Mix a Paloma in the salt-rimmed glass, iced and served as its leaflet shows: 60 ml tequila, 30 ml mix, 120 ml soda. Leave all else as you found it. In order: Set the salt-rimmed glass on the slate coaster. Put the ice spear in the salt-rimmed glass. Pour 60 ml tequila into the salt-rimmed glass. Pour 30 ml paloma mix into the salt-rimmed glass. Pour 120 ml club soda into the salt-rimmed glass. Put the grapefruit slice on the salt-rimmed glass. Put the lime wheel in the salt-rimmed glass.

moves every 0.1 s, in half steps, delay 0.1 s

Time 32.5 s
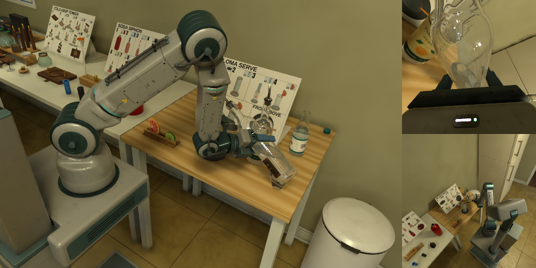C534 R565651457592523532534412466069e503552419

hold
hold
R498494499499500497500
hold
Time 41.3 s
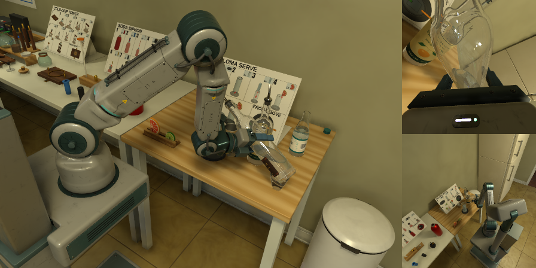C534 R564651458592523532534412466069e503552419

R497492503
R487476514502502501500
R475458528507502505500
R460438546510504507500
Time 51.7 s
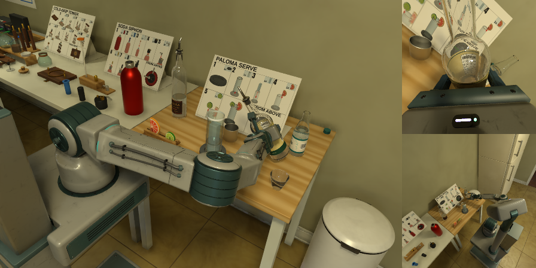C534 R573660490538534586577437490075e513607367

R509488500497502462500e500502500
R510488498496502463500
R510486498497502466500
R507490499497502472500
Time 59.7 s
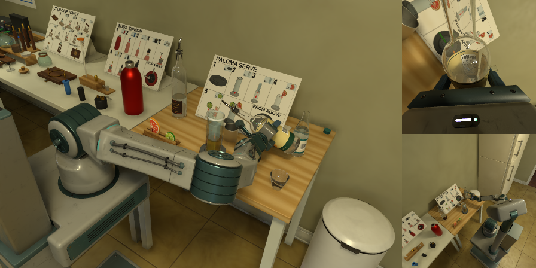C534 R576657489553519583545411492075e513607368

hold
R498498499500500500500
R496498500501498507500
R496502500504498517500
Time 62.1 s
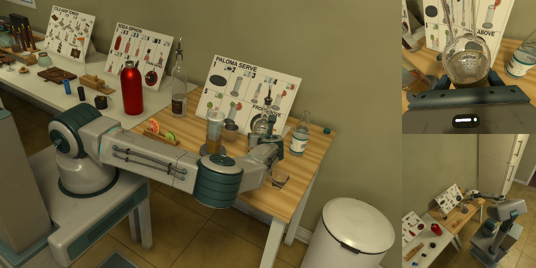C534 R566667491506542590600500493075e514612370

hold
R500502500
R500502500
Re497510497
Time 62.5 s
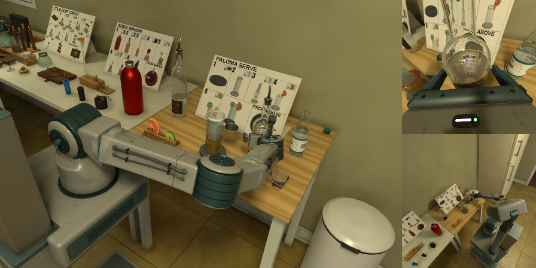C534 R566667491506542590600500493110e514612370

hold
hold
hold
hold
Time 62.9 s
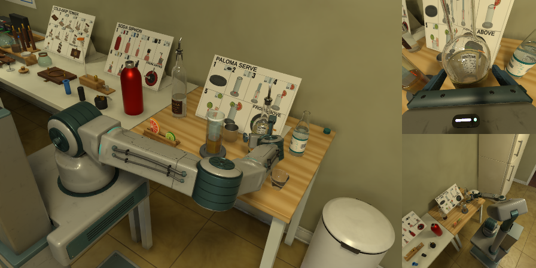C534 R566667491506542590600500493110e514613370

R498490480
R498478455
R495466430
R497462418500500500497
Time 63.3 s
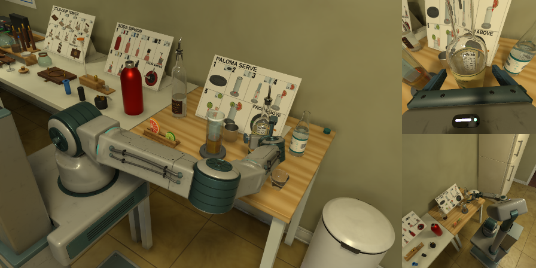C534 R566664484506542590600500493110e512612366

R504470421
R516482433498502499492
R541502450499508497500
R564512467500512496500e502524501
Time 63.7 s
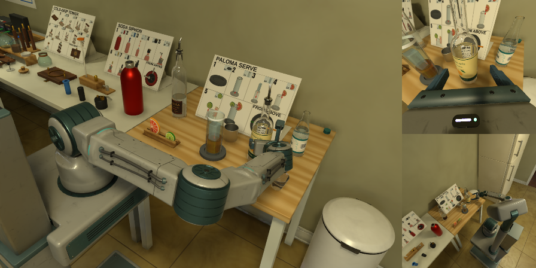C534 R568659468508543590600499491099e506607355

R584504488507516494500
R592490509514522493500
R590492533511526496500
R587504551502526501500
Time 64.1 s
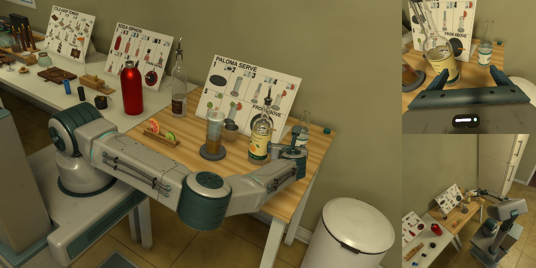C534 R586659467522537590597496478099e507614358

R572520566491522507500
R555532570482520512500
R537528560482516512500
R527520542486512507500
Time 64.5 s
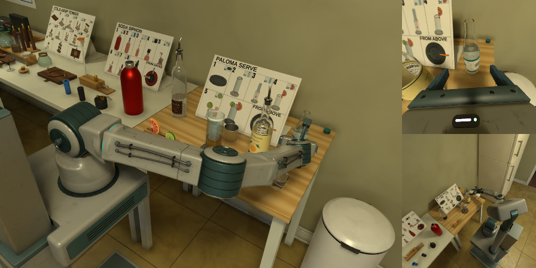C534 R600663480532545583593499464099e516610375

R515512520492508503500
hold
hold
hold
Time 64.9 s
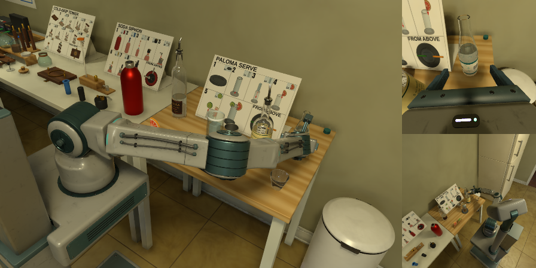C534 R603665484535550579592500460099e520605384

R507512518
R515526537499500502500e511530540
R521538557
R524540565
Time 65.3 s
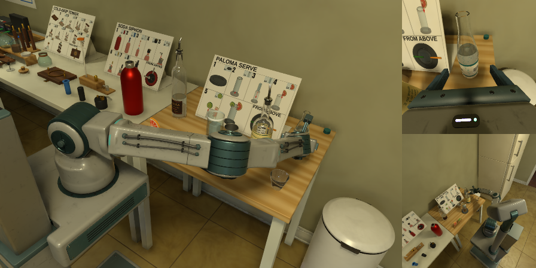C534 R605669489534550579592501460099e521608388

R525538563
R522536555
R517526540
R512516527
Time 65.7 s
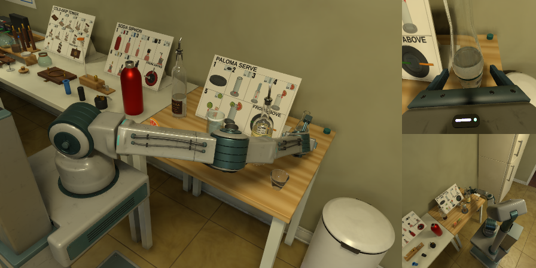C534 R610677502534550579592501460099e523617404

R508506512
hold
hold
hold
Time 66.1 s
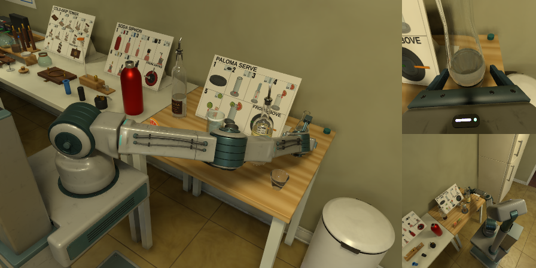C534 R611679504534550579592501460099e523620409

R500500500500500500460
R500500500500500500460
R500500500500500500460
R500500500500500500485
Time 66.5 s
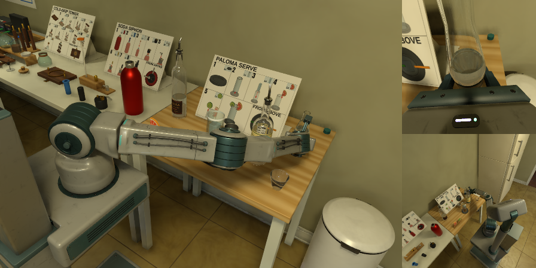C534 R611678504534550579592501460061e523620409

hold
R499500502
R498488499499500497500
R495466491
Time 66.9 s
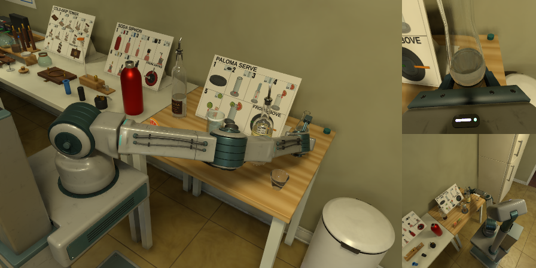C534 R611678504535550579592500460061e523620409

R490448472495500491500
R481446444488498482500
R473452423484498476500
R467456409482498472500
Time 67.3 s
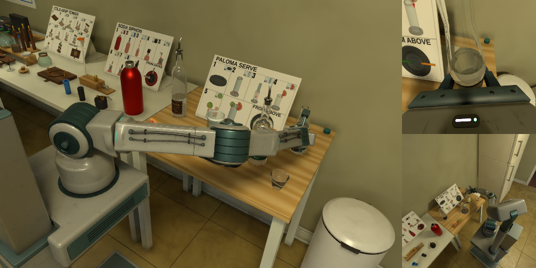C534 R608669496539552576591489461061e523610401

R465456406480498472500
R464456408480498472500
R459460413480498472500
R447462420478500471500
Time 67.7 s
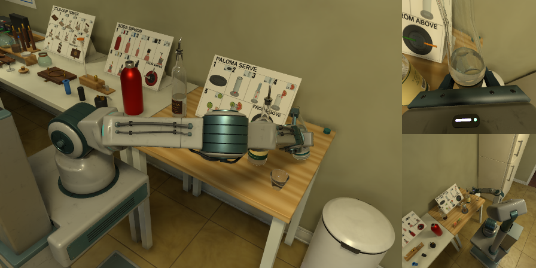C534 R601661476550553569587464465061e517591383

R434466432477504473500e453382488
R421470442476506474500e449372517
R414476458477508477500e450378546
R407482473475508476500
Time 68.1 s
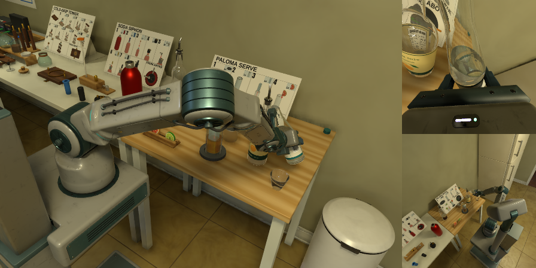C534 R586654462562553558576443470061e507567379

R406484496474508475500
R409488519473506477500
R413494539472504479500
R419498550472504479500
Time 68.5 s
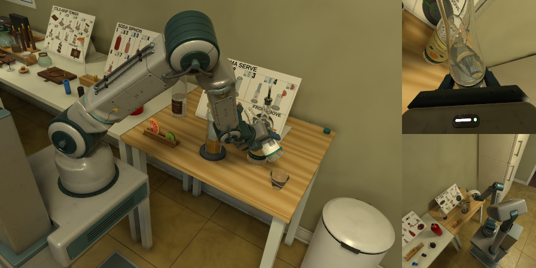C534 R566652463574551544564426479061e498547396

R431500548476504481500
R446498540482502486500
R466498527488500493500
R485498513
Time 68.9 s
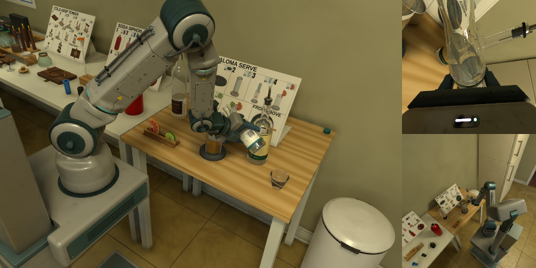C534 R553652472580548535554417491061e495543416

R496498505498500499500
hold
hold
hold
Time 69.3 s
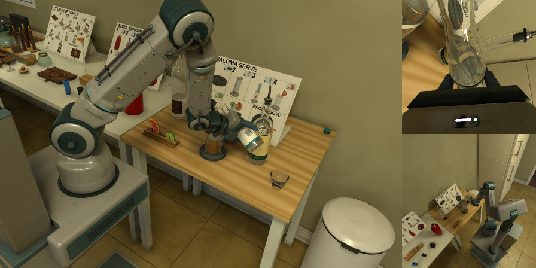C534 R552652472581548534554416492061e495543419

hold
hold
R497498501
R497496501496500494500
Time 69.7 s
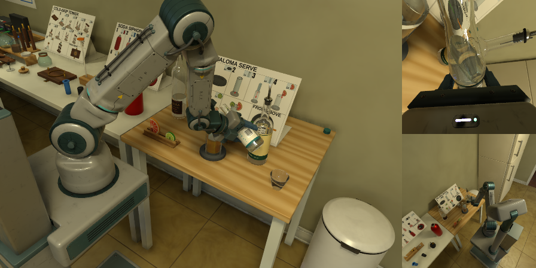C534 R552652472581548534554416492061e495543419

R497496501489500486500
R500492500484500482500
R501490498480500480500
R502486496480500480500
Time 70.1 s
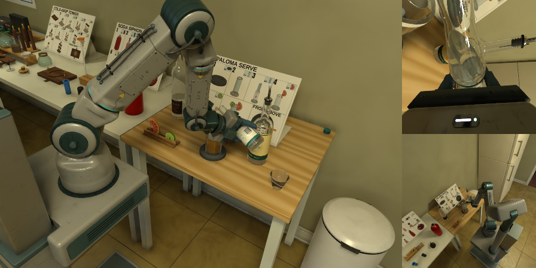C534 R552651473585543530545411500061e495544423

R502484496484500482500
R501482498487500485500
R501484498488500488500
R501486498492500492500
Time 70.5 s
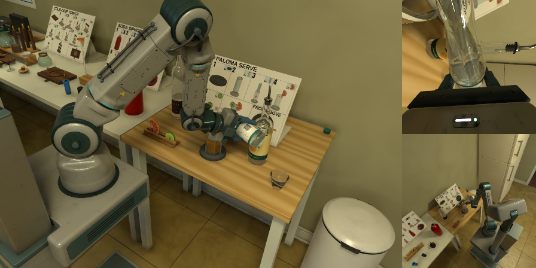C534 R552648472590536525534407511061e494544428

R501490498495500496500
hold
R498496499499500497500
R500496500
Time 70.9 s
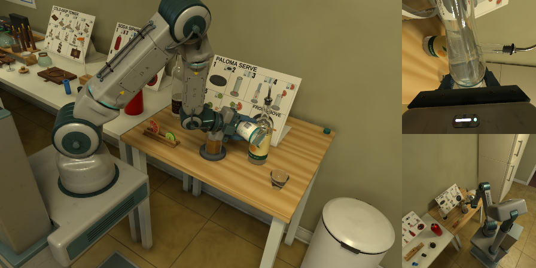C534 R552647472591534524531406514061e493543430

R500496500
hold
R498496499
R498496499498500499500
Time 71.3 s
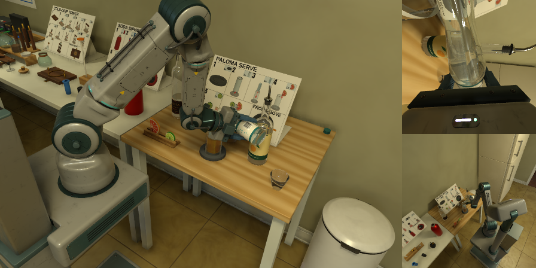C534 R552646472591533524531406515061e493543430

hold
hold
hold
hold
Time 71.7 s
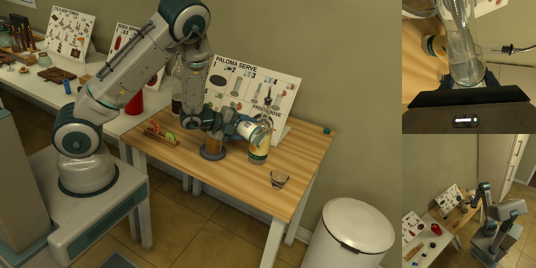C534 R552646472591533524530406515061e493543430

hold
hold
hold
hold
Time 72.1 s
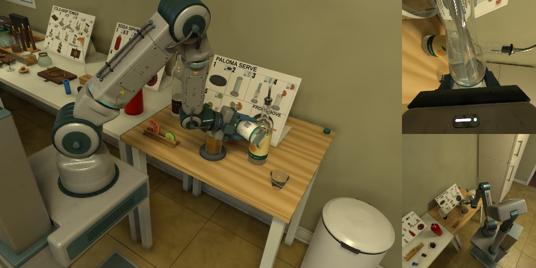C534 R552646472591533524530406515061e493543430

hold
hold
hold
R501494498499502497500
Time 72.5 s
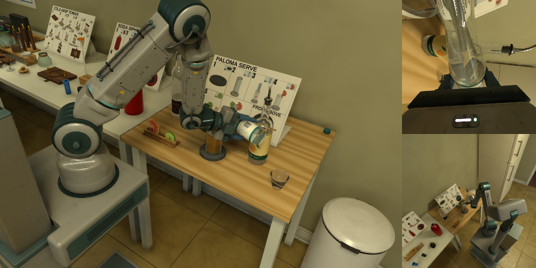C534 R552646472591533524530406515061e493543430

R501490498496502494500
hold
hold
hold
